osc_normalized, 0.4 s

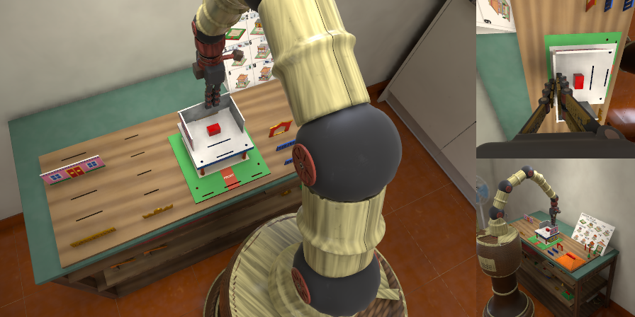R 560 -282 180, -1 2 -100, -91 41 2, 3. Base. Camera 120 173 984, 27 -39 -88, -76 -65 6

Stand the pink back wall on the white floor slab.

[-0.003, -0.003, 0.059, 0.000, 0.000, 0.000, 1.00, 0.000, 0.000, 0.000]
